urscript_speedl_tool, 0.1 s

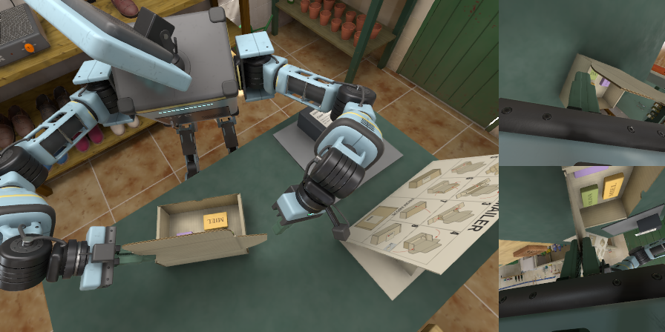R -258 560 101, 75 64 16, -17 -4 98, 5. L 31 577 158, -47 85 -24, -79 -53 -32, 0. Base. Camera 734, -6 87 49, 100 7 0

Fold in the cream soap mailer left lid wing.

speedl(in_tool([0.000, 0.000, 0.000, 0.00, 0.00, 0.00]), a=5) # right
rq_move(246) # right
speedl(in_tool([0.085, 0.075, 0.066, -0.46, -0.08, -0.07]), a=5) # left
rq_move(255) # left
set_base([0.000, 0.000, 0.00])
